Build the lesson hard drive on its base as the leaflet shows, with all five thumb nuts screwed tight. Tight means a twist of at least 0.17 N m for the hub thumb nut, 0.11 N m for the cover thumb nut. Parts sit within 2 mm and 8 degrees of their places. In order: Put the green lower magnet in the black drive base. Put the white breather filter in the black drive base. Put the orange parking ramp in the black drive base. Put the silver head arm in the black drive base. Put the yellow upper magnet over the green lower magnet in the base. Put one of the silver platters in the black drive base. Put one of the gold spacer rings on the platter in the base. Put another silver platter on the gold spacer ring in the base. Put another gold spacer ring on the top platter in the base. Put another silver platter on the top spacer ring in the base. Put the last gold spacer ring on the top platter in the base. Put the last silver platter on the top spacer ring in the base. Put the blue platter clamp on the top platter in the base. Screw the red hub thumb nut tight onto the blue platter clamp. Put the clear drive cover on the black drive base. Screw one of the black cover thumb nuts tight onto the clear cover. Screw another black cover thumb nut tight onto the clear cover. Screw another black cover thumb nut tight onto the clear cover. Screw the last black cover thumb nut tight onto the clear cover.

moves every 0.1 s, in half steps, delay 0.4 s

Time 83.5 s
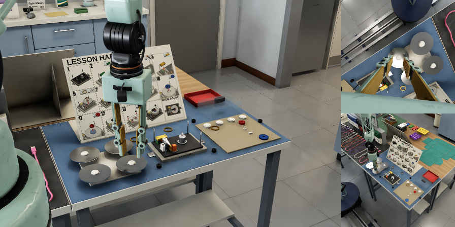C526 R470644489500600501402500522041e468441484

hold
R500506500500500500540
R500512500500500500540
R498516502500500500540
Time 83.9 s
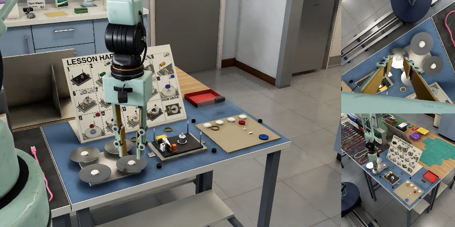C526 R470644489500600500402500522041e469442484

R498516502500500500540
R498516500500500500540
R500516500500500500531
R500516500
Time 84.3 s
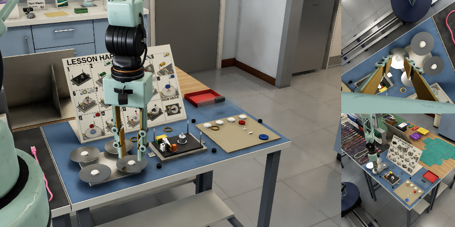C526 R470646489500600500402500522052e469443485

R498518502
R498520502
R500520500
hold
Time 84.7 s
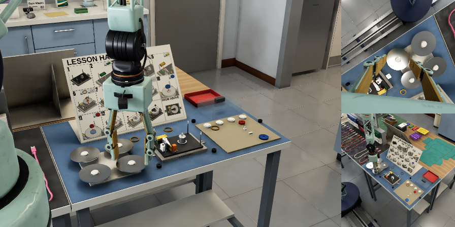C526 R470650490500600500402500522104e470447487

hold
hold
hold
R500502500500500500476
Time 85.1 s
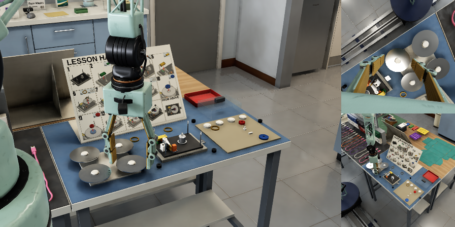C526 R470653490500600500402500522105e470451490

hold
hold
hold
hold
hold
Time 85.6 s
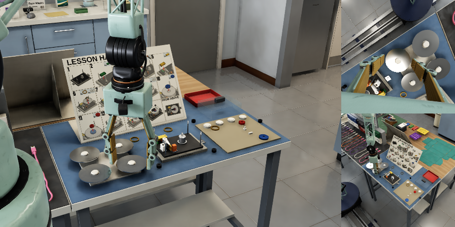C526 R470653490500600500402500522103e470451490

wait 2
R500484500
R500464502
R504434504500502500500
R514416512500506500500
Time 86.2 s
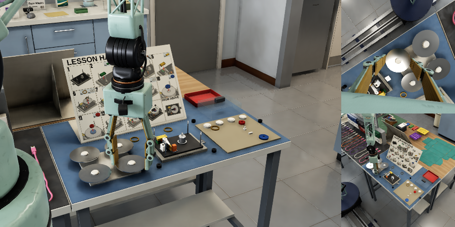C526 R470653490500600500402500522093e470451490

R536420530498516500500
R558442550498526500500
R578472568498534502500
R588490576500536500500
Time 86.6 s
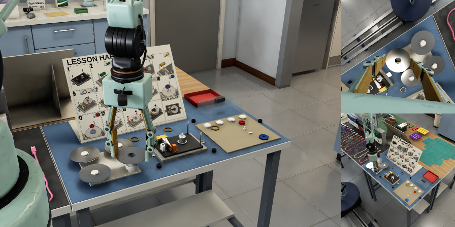C526 R471641491500600501403500523093e468439482

R590498580502538498500
R588502578502538498500
R588504574502538496500
R584508572504536496500
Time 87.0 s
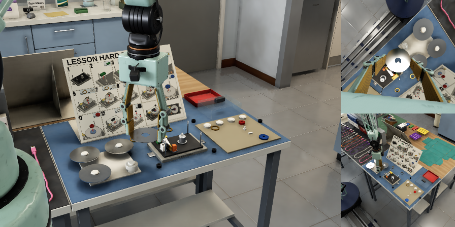C526 R485633503499600499410499544093e474435476

R568520560504528496500
R548530542504520496500
R526550522504510496500
R508558508
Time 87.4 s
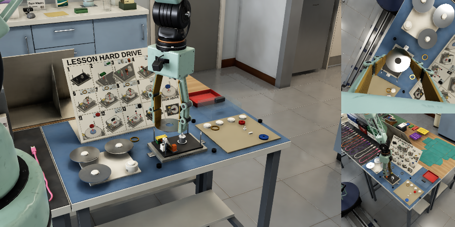C526 R501634517498600498424500564093e481439477

R500554498
R498536498
R498518498
hold
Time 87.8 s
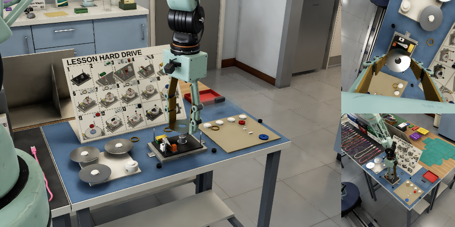C526 R509643525499600499432500574093e488451482

hold
hold
hold
hold
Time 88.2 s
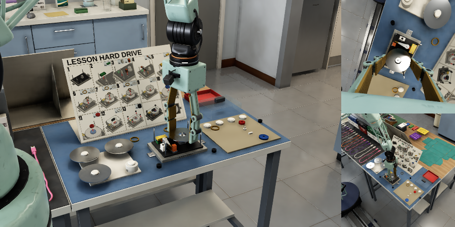C526 R509648525500600500432500573093e488454484

hold
R500504500
R500508500
R500512502
R498512500
R498516500
R500520500
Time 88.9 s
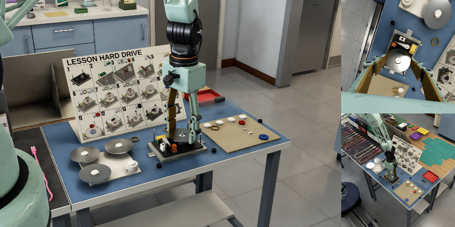C526 R509648525500600500432500573093e488455485

R500522500
R500516500
R500508500
hold
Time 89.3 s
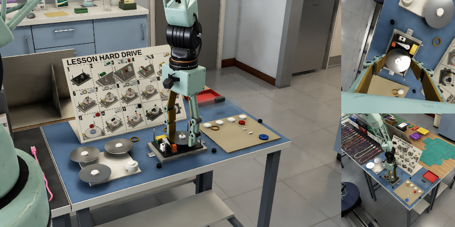C526 R509652525500600500432500573093e489458486

hold
R500502500500500500514
R500502500500500500507
hold
hold
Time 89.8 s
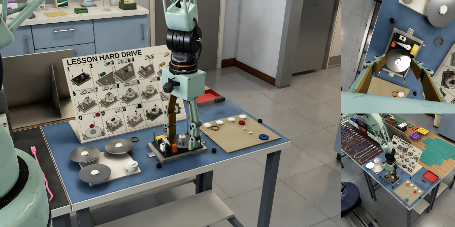C526 R509654525500600500432500573093e489459487

hold
hold
R500492500
R500478500
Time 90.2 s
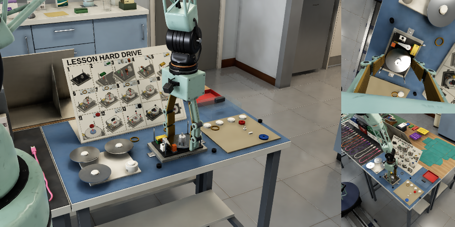C526 R509654525500600500432500573100e490460487

R500458500
R500436500
R500430500
R500440500
R494460512
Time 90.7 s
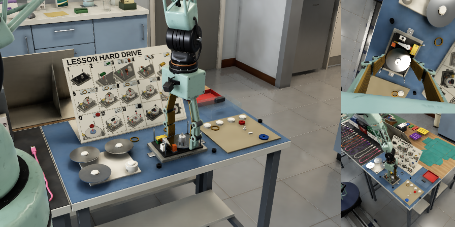C526 R509651525500600500432500573100e489456485

R488474534
R476486560
R468494582
R464502594
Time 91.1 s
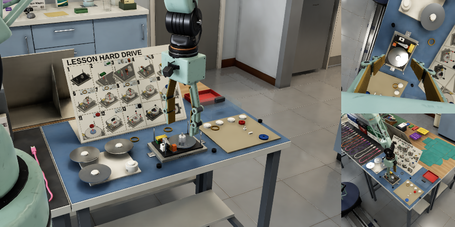C526 R509638525500600501432500573100e486446480

R462510596
R466522584
R474536564
R484542540
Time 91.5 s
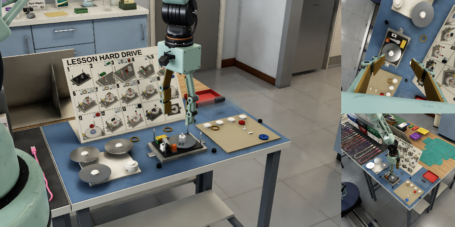C526 R503635539500600499432500573100e479450486

R494536518
R500520506
R500508500
hold
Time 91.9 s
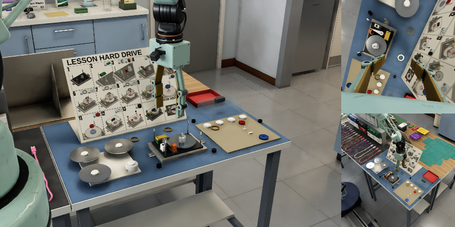C526 R497641554500600498432502573100e474460494

hold
hold
hold
R500500500500500500460
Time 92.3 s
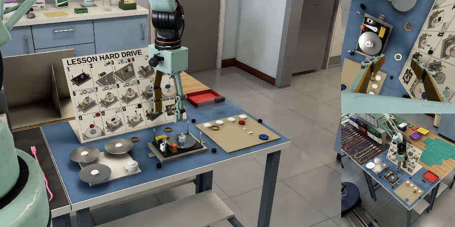C526 R496645556500600499432500573100e474461495

R500500500500500500460
R500500500500500500460
R500500500500500500460
R500500500500500500466
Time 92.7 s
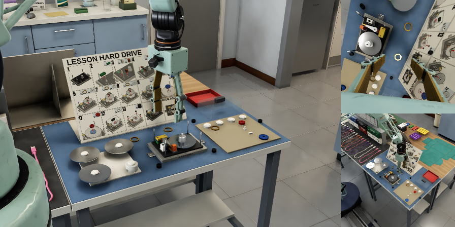C526 R496644556500600500432500573099e474461495

hold
hold
hold
R500502500
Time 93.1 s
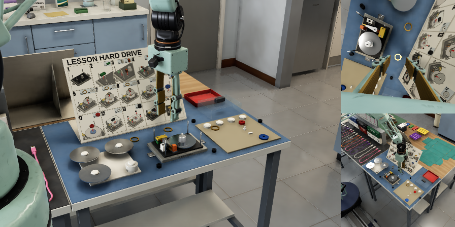C526 R496644556500600500432500573045e474461495

R502510500
R502522500
R502538500
R500548502
R500548502
